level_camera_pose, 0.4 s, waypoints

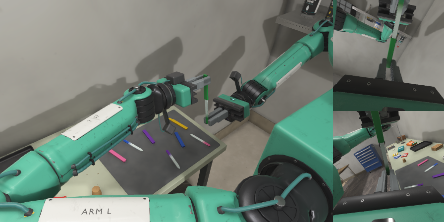R 157 513 576, -78 9 -62, -58 26 77, 8. L 121 379 594, 80 1 60, -58 26 77, 12. Camera 684, 3 64 77, 100 -5 0
R539628394422509438442526577008 L530595398580501560442526577012

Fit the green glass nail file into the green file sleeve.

R539625395422509438442526577000 L530595399580501560442526577000
